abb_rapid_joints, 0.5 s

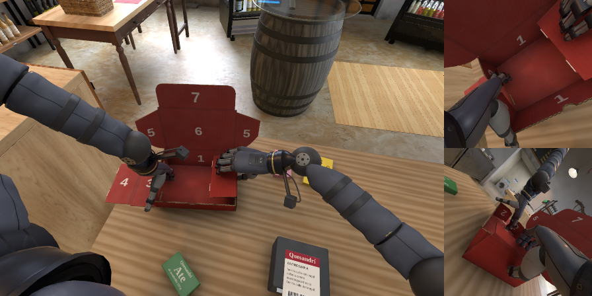R joints 45 17 -65 84 -82 46 107, 469 126 871, 11 49 -87, -25 86 45, 54, tips 15 13 125, 21 82 125, 4 81 125, -13 78 122, -28 80 109. L joints -61 125 17 126 61 -39 99, 350 287 839, -44 -21 -87, -82 -30 49, 96, tips -16 16 114, 21 -130 106, 5 -130 104, -15 -132 103, -31 -125 84. Torso joints 715. Base. Head 20 50. Camera 122 26 1422, 60 22 -77, 34 -94 0
T_ROB_R: MoveAbsJ [45.2,17.2,-64.9,84.1,-81.8,45.8,107.2], vmax, fine, tool0;
T_ROB_R: g_MoveTo 54.1;
T_ROB_R: Set_thumb [14.5,12.8,124.7];
T_ROB_R: Set_index [20.6,82.4,125.1];
T_ROB_R: Set_middle [4.1,81.4,125.4];
T_ROB_R: Set_ring [-12.6,77.8,121.8];
T_ROB_R: Set_little [-27.6,79.9,109.3];
T_ROB_L: MoveAbsJ [-60.5,125.4,16.8,125.9,60.9,-39.5,98.7], vmax, fine, tool0;
T_ROB_L: g_MoveTo 96.0;
T_ROB_L: Set_thumb [-16.4,15.7,114.0];
T_ROB_L: Set_index [20.9,-129.5,106.4];
T_ROB_L: Set_middle [4.7,-130.0,104.3];
T_ROB_L: Set_ring [-15.0,-132.3,102.9];
T_ROB_L: Set_little [-30.6,-124.6,83.9];
Set_torso [715.3];
Set_base [0.0,0.0,0.0];
Set_head [20.0,50.0];

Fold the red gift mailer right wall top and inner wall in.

T_ROB_R: MoveAbsJ [48.7,17.0,-70.1,85.5,-91.1,43.9,116.0], vmax, fine, tool0;
T_ROB_R: g_MoveTo 37.9;
T_ROB_R: Set_thumb [16.0,17.1,123.6];
T_ROB_R: Set_index [20.4,78.0,125.1];
T_ROB_R: Set_middle [4.0,79.7,125.4];
T_ROB_R: Set_ring [-12.6,77.6,121.7];
T_ROB_R: Set_little [-27.8,80.0,109.3];
T_ROB_L: MoveAbsJ [-61.9,126.9,15.7,123.7,66.8,-35.9,94.2], vmax, fine, tool0;
T_ROB_L: Set_thumb [-17.4,15.2,113.5];
T_ROB_L: Set_index [20.9,-129.4,106.5];
T_ROB_L: Set_middle [4.5,-129.7,104.7];
T_ROB_L: Set_ring [-14.0,-131.6,103.9];
T_ROB_L: Set_little [-30.8,-125.4,82.8];
